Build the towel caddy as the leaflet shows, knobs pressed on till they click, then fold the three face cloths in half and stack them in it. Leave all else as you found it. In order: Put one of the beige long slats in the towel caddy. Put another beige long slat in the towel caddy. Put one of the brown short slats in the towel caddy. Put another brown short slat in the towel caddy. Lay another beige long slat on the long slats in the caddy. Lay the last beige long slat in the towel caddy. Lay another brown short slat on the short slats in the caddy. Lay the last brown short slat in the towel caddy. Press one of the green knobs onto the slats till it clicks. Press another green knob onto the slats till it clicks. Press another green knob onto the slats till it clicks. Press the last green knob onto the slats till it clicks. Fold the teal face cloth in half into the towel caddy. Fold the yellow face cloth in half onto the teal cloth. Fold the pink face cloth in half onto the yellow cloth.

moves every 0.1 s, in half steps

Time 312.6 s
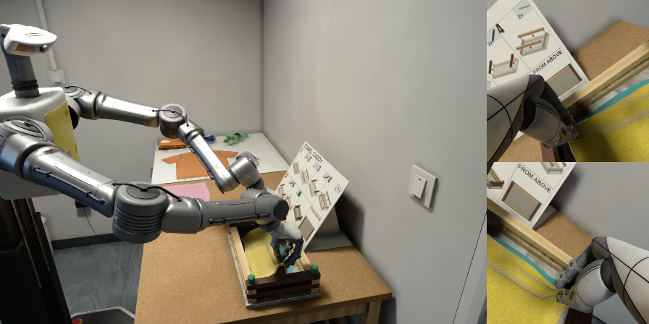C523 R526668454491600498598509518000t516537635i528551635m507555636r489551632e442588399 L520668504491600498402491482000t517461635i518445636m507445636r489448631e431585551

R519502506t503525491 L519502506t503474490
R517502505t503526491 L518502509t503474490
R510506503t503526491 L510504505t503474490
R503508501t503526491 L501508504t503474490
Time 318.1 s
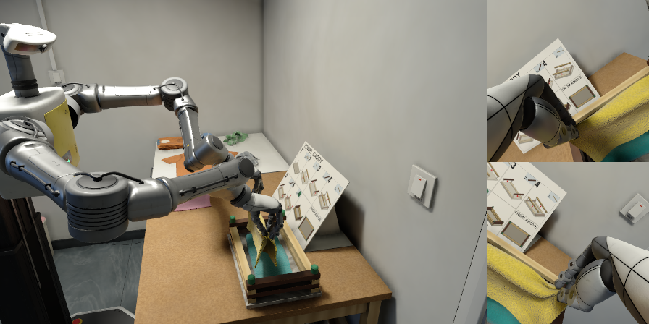C523 R514640452513599503597486518000t516537635i529551635m507555637r489551632e431573378 L504640501513599502403513482000t517461635i518445636m507445636r489448631e432563571

Rt503525491 L499488503t503474490
Rt503525491 L499494503t503474490
R498498501t503525490 Lt503474490
Rt503525490 Lt503475490
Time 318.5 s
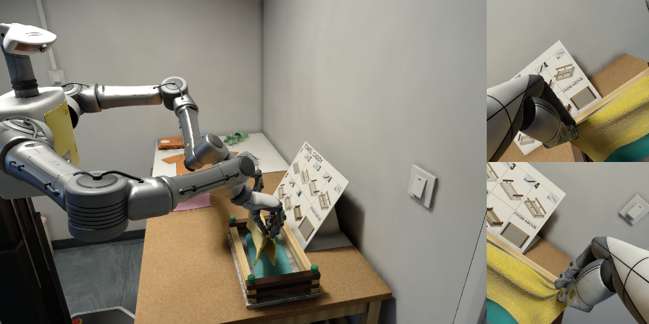C523 R515639452513599503597486518000t516537635i529551635m507555637r489551632e431572378 L505639501514599503403514482000t517461635i518445636m507445636r489448631e432562570

Rt503525490 Lt503475490
Rt503525491 Lt503474490
Rt503525491 Lt503474490
Rt503525491 Lt503474490
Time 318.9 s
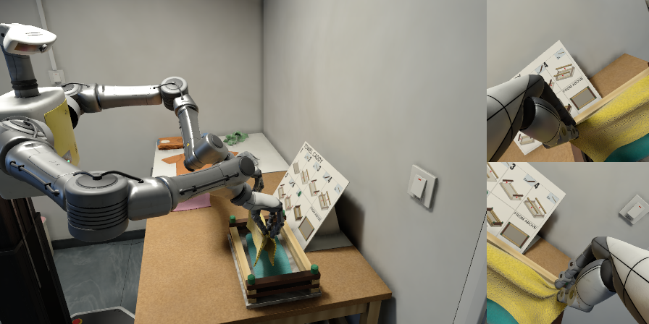C523 R515639452513599503597486518000t516537635i529551635m507555637r489551632e431572378 L505639501514599503403514482000t517461635i518445636m507445636r489448631e432562570

Rt503525491 Lt503474490
Rt503525491 Lt503474490
Rt503525490 Lt503474490
Rt503525490 Lt503474490
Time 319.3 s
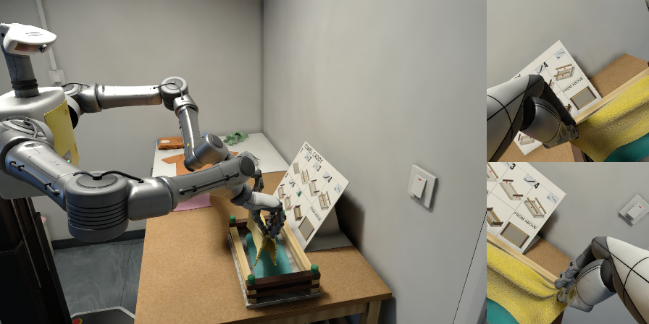C523 R515640452513599503597486518000t516538635i529551635m507555637r489551632e431572378 L505639501514599503403514482000t517461635i518445636m507445636r489448631e432562570

Rt503525490 Lt503474490
Rt503525491 Lt503474490
Rt503525491 Lt503474490
Rt503525491 Lt503474490
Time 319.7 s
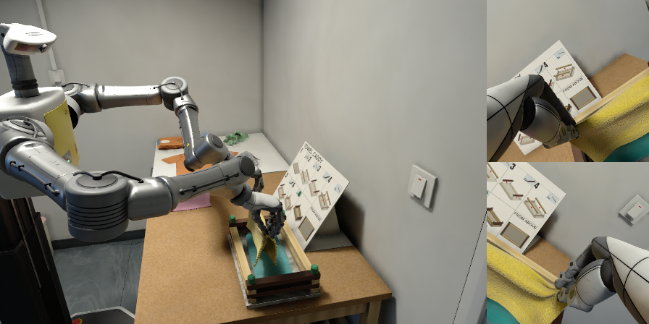C523 R515640452513599503597486518000t516538635i529551635m507555637r489551632e431572378 L505639501514599503403514482000t517461635i518445636m507445636r489448631e432562570

Rt503525491 Lt503474490
Rt503525490 Lt503474490
Rt502520492 Lt503474490
Rt502519492 Lt503474490
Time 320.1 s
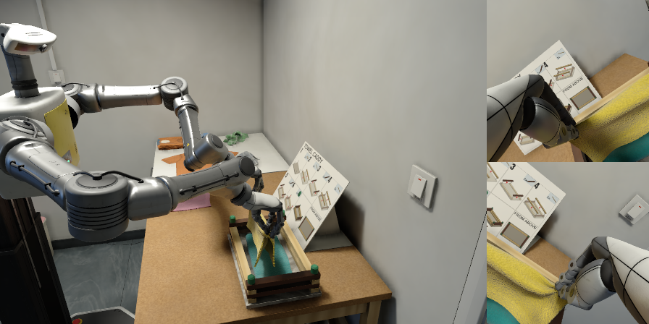C523 R515640452513599503597486518000t517543634i527548634m507556638r489551632e431572378 L505639501514599503403514482000t517461635i518445636m507445636r489448631e432562570

Rt502519492 Lt503474490
Rt502519492 Lt503474490
Rt502519492 Lt503474490
Rt502519492 Lt503474490
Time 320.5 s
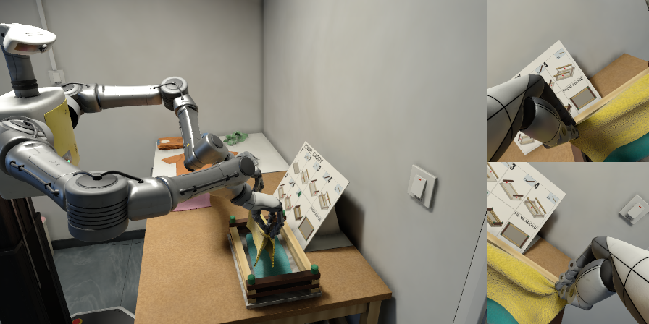C523 R515640452513599503597486518000t517543634i527548634m507556638r489551632e431572378 L505639501514599503403514482000t517461635i518445636m507445636r489448631e432562570

Rt502519492 Lt503474490
Rt502519492 Lt503474490
Rt502519492 Lt503474490
Rt502519492 Lt503474490
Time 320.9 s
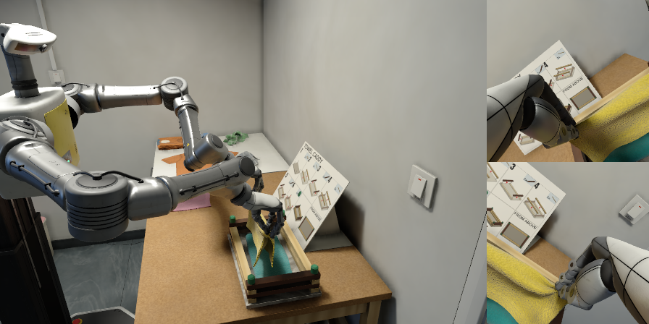C523 R515640452513599503597486518000t517543634i527548634m507556638r489551632e431572378 L505639501514599503403514482000t517461635i518445636m507445636r489448631e432562570

Rt502519492 Lt503474490
R501496502t502519492 L501498502t503474490
R508496504t502519492 L506498504t503474490
R513496506499500498500t502519492 L513498506t503474490
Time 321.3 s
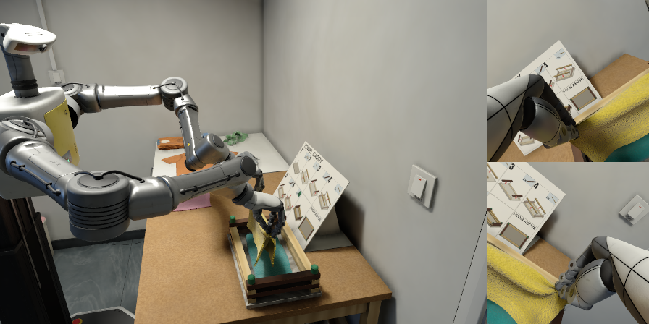C523 R516639452513599503597486518000t517543634i527548634m507556638r489551632e431572379 L506639502514599503403514482000t517461635i518445636m507445636r489448631e432563570

R517496507t502519492 L519496506499500498500t503474490
R524496507t502519492 L524496507t503474490
R528494507499502498500t502519492 L528496507t503474490e504504486
R532494508499502496500t502519492 L531496510499500498500t503474490e504504486
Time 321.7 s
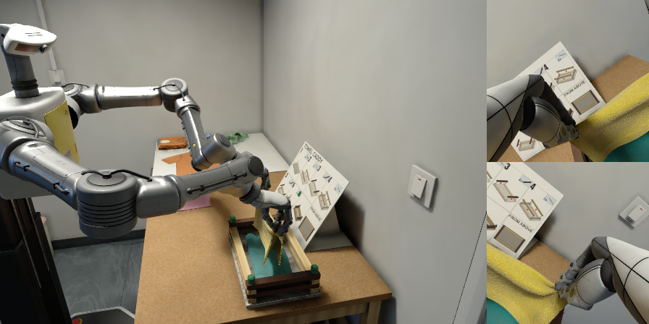C523 R522639454514599503597485518000t517543634i527548634m507556638r489551632e434573382 L512639502514599503403514482000t517461635i518445636m507445636r489448631e432563569

R534494507t502519492 L536494511t503474490e502506482
R539494509501500496500t502519492 L540494511501500496500t503474490
R544494510t502519492 L546494509t503474490
R548496511t502519492 L548496511t503475490
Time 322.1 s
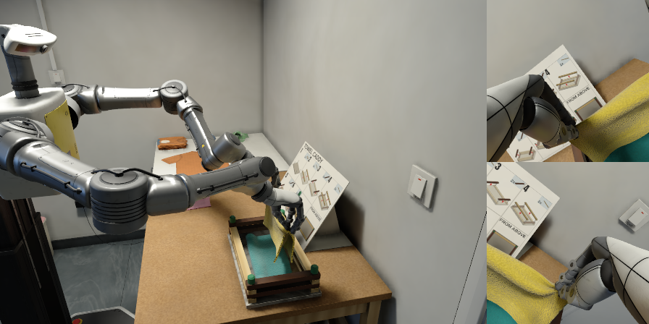C523 R531638455516599503597483518000t517543634i527548634m507556638r489551632e437575387 L521639504516599503403516482000t517461635i518445636m507445636r489448631e433565565

R548498511499500498500t502519492 L549496512499500496500t503475491
R547498513t502519492 L547498513t503474491
R547496513t502519492 L547498513t503474490
R546498511t502519492 L546498511t503475490e501524453
